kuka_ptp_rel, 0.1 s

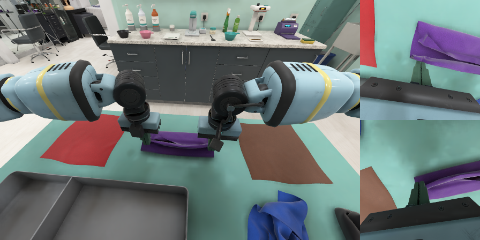R joints 131 32 -101 113 -84 81 -94, 448 -108 890, 0 1 -100, 11 99 1, 2. L joints 127 32 -98 108 95 -84 69, 472 117 889, -2 0 -100, -11 -99 0, 1. Torso joints 363. Base. Head 0 46. Camera 210 0 1265, 70 0 -72, 0 -100 0

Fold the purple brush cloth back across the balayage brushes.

R: PTP_REL {A1 -0.37, A2 -0.65, A3 0.28, A4 -3.05, A5 1.09, A6 0.70, A7 -2.47}
R: GRIP(2.7)
L: PTP_REL {A1 -0.21, A2 -1.22, A3 0.29, A4 -3.42, A5 1.00, A6 -0.97, A7 -2.19}
L: GRIP(0.0)
